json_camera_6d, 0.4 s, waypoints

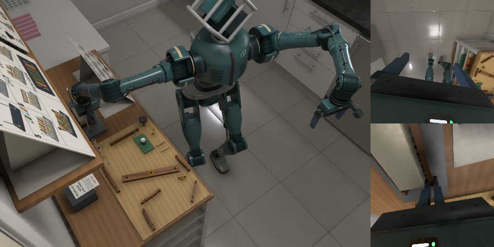R -478 -17 1677, 9 69 72, 83 -46 33, 9. L 547 -12 1263, -1 59 81, -93 30 -22, 110. Base. Camera 1403, 1 -59 -81
{"right": {"position": [-0.478, -0.017, 1.677], "rotation": [-0.557, -0.560, 0.613, 0.826, -0.456, 0.333], "gripper": 0.009}, "left": {"position": [0.547, -0.012, 1.263], "rotation": [0.369, 0.754, -0.543, -0.929, 0.295, -0.222], "gripper": 0.110}, "base": [0.000, 0.000, 0.000]}

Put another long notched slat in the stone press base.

{"right": {"position": [-0.478, -0.017, 1.677], "rotation": [-0.559, -0.555, 0.616, 0.824, -0.456, 0.336], "gripper": 0.019}, "left": {"position": [0.547, -0.012, 1.263], "rotation": [0.369, 0.754, -0.543, -0.929, 0.295, -0.222], "gripper": 0.110}, "base": [0.000, 0.000, 0.000]}
